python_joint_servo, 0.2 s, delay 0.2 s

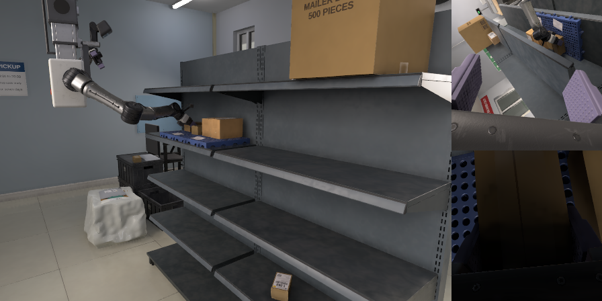R joints 53 35 -57 83 -146 51 35, 709 -229 722, 74 14 -65, 19 -98 0, 76. L joints 147 96 -82 134 -23 76 -135, 188 288 1167, 20 -85 -49, 43 52 -73, 94. Torso joints 579. Base. Camera 78 -2112 915, 42 89 -18, 91 -42 0
right.servo_j([0.923, 0.619, -1.003, 1.441, -2.552, 0.889, 0.611])
right.gripper.move(0.076)
left.servo_j([2.557, 1.676, -1.434, 2.336, -0.403, 1.321, -2.352])
left.gripper.move(0.094)
torso.move(0.579)
base.move(0.000, 0.000, 0.000)

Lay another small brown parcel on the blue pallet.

right.servo_j([0.914, 0.615, -1.003, 1.432, -2.561, 0.875, 0.612])
right.gripper.move(0.072)
